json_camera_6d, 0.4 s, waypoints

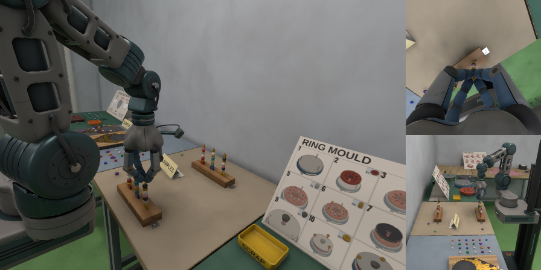R -170 119 575, -7 95 31, -64 20 -74, 8, tips 0 -13 157, 14 0 157, 0 14 157, -13 0 157. Base. Camera 442, 7 -95 -31
{"arm": {"position": [-0.170, 0.119, 0.575], "rotation": [0.762, 0.250, -0.597, -0.644, 0.199, -0.739], "gripper": 0.008, "thumb": [0.000, -0.013, 0.157], "index": [0.014, 0.000, 0.157], "middle": [0.000, 0.014, 0.157], "ring": [-0.013, 0.000, 0.157]}, "base": [0.000, 0.000, 0.000]}

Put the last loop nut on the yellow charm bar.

{"arm": {"position": [-0.171, 0.127, 0.578], "rotation": [0.760, 0.251, -0.599, -0.646, 0.198, -0.737], "gripper": 0.000, "thumb": [0.000, -0.008, 0.154], "index": [0.008, 0.000, 0.153], "middle": [0.000, 0.008, 0.153], "ring": [-0.005, 0.000, 0.153]}, "base": [0.000, 0.000, 0.000]}
